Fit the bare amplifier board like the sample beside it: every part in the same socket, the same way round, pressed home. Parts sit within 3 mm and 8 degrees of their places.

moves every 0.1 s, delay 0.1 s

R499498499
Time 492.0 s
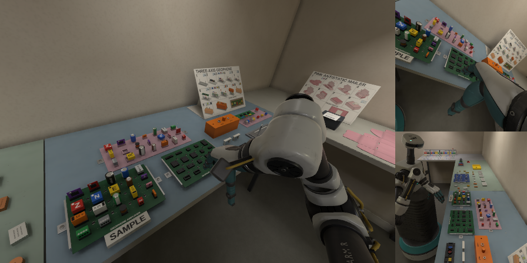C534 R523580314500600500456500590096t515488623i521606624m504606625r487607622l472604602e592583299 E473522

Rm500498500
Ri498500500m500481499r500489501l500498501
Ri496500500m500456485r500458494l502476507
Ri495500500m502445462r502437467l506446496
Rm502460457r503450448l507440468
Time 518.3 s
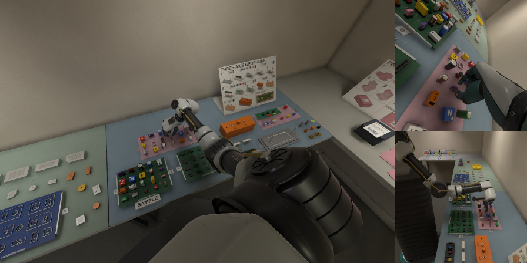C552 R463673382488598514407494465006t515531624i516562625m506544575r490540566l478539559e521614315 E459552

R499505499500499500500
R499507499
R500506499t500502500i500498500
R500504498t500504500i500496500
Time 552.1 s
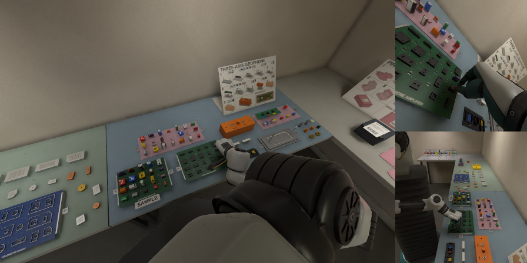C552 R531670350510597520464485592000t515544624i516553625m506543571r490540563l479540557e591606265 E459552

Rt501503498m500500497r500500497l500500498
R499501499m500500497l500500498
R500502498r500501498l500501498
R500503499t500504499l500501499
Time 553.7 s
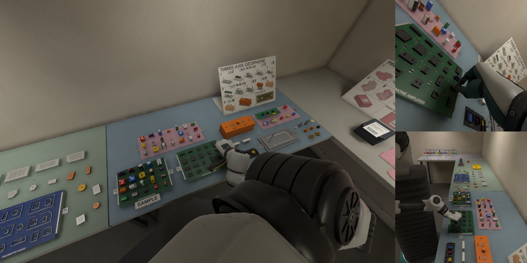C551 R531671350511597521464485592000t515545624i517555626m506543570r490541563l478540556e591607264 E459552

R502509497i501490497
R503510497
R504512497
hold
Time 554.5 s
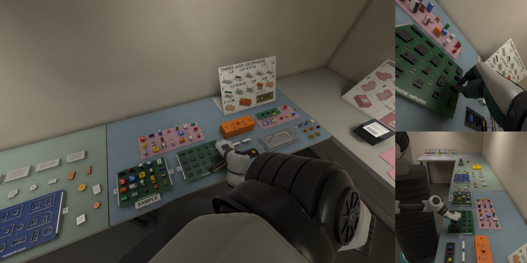C551 R531672350510597522463483591000t514546624i516557627m506543570r490541563l478540556e590608263 E459552

R509512498
R508512498
hold
R506512497
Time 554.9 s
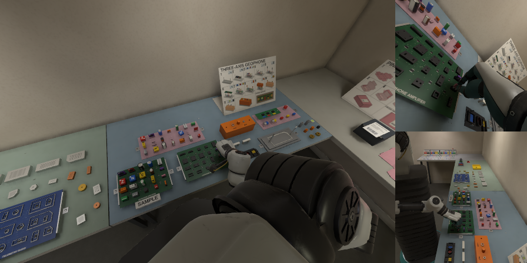C551 R532672351509597522463483591000t515546624i516557627m506543570r490541563l478540556e592607264 E459552

R505512496
hold
hold
R504506496
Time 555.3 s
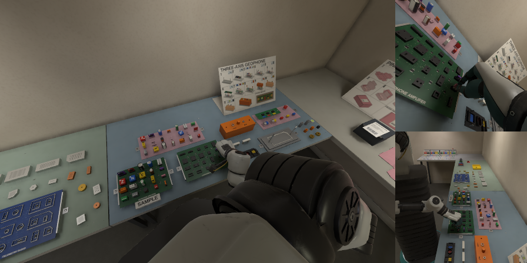C551 R531672350510597522463483591000t514546624i516558627m506543570r490541563l478540556e591607264 E459552

R503503495
R503506496
R504509497t501507498i502487496
R505512497t501508497i502486495
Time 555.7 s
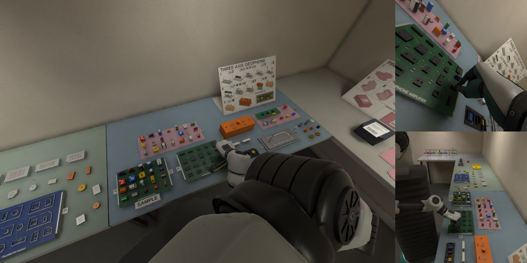C551 R531671349510597522463483592000t514546624i516556627m506543570r490541563l478540556e591607263 E459552

R505514497t501506498i502488496m500500499r500500499
R504514497t501505498i502489496l501500500
R504514497m500501500
Rm500500501r500500501
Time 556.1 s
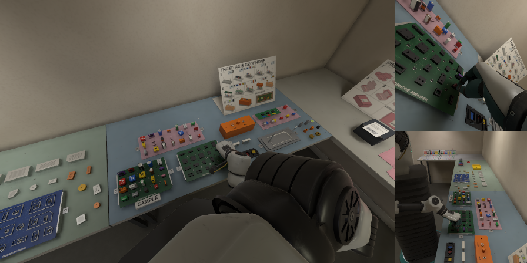C551 R532673349510597522463483591000t514545624i516556626m506544570r490541562l479540556e590608263 E459552

hold
R506511498
R508511499
hold
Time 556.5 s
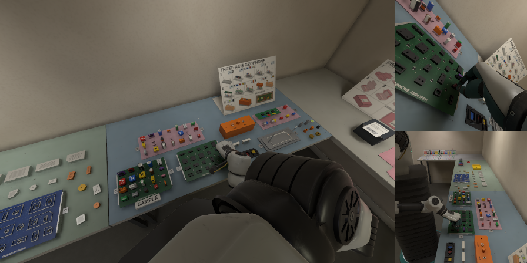C551 R532673350510597522463483591000t514545624i516556626m506543571r490541563l479540556e591607264 E459552

hold
R505511498
R504511498
hold
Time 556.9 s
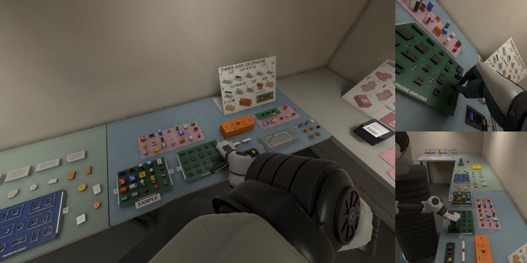C551 R532673350510597522463483591000t514545624i516555626m506543571r490541563l479540556e592607264 E459552

hold
R502505498
R500499499
R500496500
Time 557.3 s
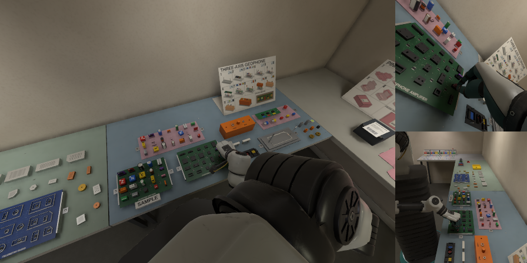C551 R532672349510597521464484592000t514545624i516555626m506543571r490541563l479540556e591607263 E459552

R500494500t502507498i502489497
R498493499t501503499i501494498m500500501r500500501l500500501
R497494499t501494500i500501499m500500502r500500502l500500502
R498496500t501489500i499506499m500500503l500499502
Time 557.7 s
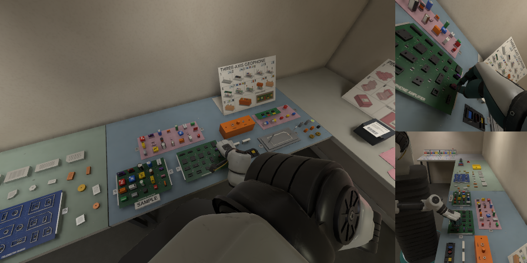C552 R532670348511597520464485592000t515544624i517554626m506543571r490541563l479540557e592606264 E459552

Rt500490500i499507500m500500503r500500502l500500502
hold
Rt500497500l500500501
R498498501
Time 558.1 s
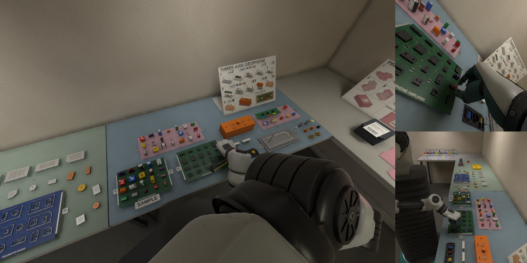C552 R532670349511597520464485592004t515533624i516561625m506543575r490541566l478539559e592605264 E459552

R493491508499500502500
R485484517497499504500
R474487532494499507500
R466495543492499509500t500495500i499505500
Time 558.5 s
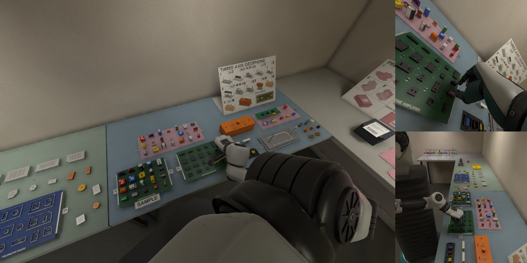C551 R526666356505599515464487592005t515533624i516561625m506543575r490541566l478539560e591606274 E459552

R462500548492499510500
R462503548492499510500
R465507544492499510500
R469509539493499509500i500501500
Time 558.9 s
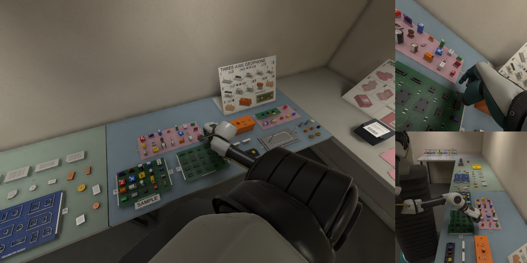C552 R510668376490599502464494593012t515528624i515566625m506543575r490541566l478539560e573617288 E459552

R476511528496500507500
R485512516498500504500
R494508506499500502500
hold
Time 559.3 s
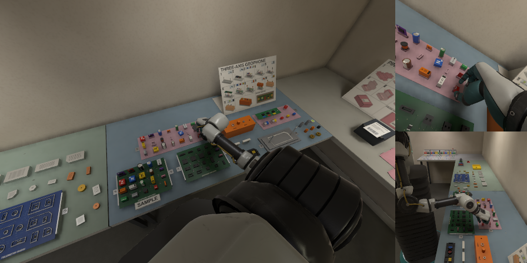C552 R503673384482598497464496593012t515528624i515566625m506543575r490541566l478539560e561621294 E459552

R500498499
hold
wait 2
R500499499
hold
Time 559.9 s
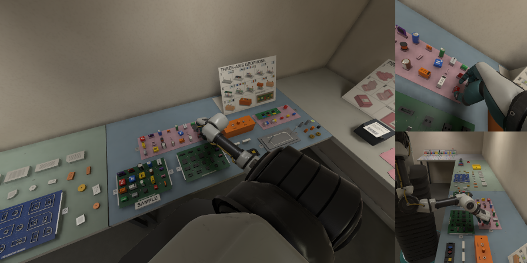C552 R503673384482598497464496593012t515528624i515566625m506543575r490541566l478539560e562621294 E459552

hold
hold
R500504500
R500510500500499500500
R499510500
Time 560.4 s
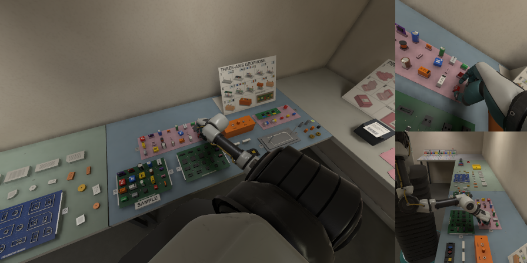C552 R503674385482598497464496593012t515528624i515566625m506543575r490541566l478539560e561621294 E459552

R499507499t500504500i500495500
R499503499
Rt500504500i501495500
Rt500503500i501494500
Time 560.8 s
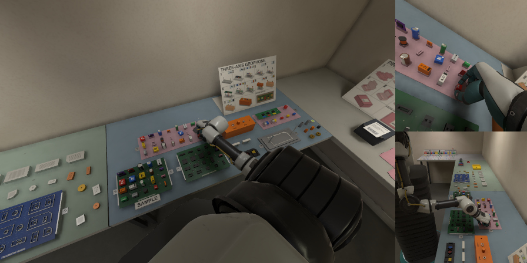C552 R503677385482598497463496593007t515531624i515562626m506543575r490541566l478539560e560622293 E459552

R500499499t500503500
Rt500503500i500494500
Ri500496498m500500499
Rt500507498i501492497m500500497r500500498l501500498
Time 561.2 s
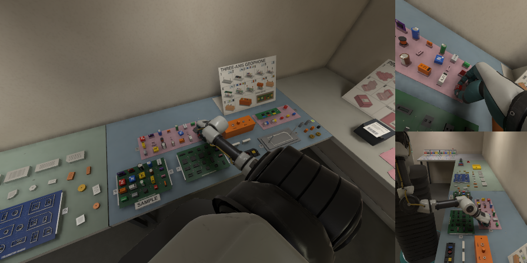C552 R503677385482598497463496593003t515533625i516558626m506543574r490541566l478539560e560622293 E459552

Rt501511496i502489495r500500497
Rm500500497l501500497
Rt501511496i502488496m500500497r500500497
R499498499m500500497r500500497l501500497
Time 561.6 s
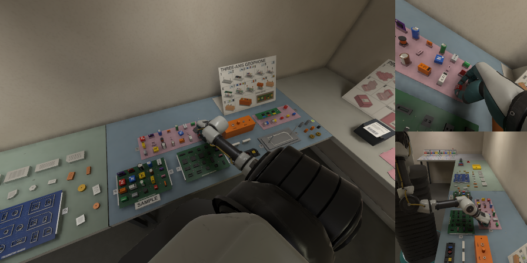C552 R503677385482598497463496593002t515534624i516558625m506544571r490541562l479539557e560622293 E459552

R499497499m500500497r500500497
R499493499
R501488497500498500500m500500497r500500497l500500498
R506484488500489500500
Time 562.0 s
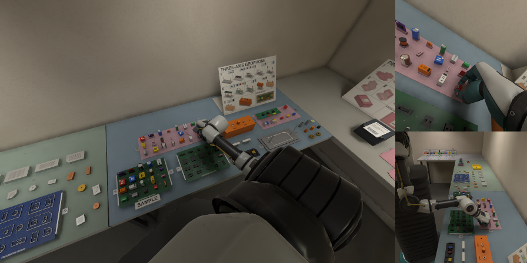C552 R503675384482598497462496592002t515533624i516557625m507544567r491540559l479539554e561621293 E459552

R511482477500478500500m500500497l500501498
R514485467500469500500m500500497r499501498
R516488460500462500500
R517492458500460500500
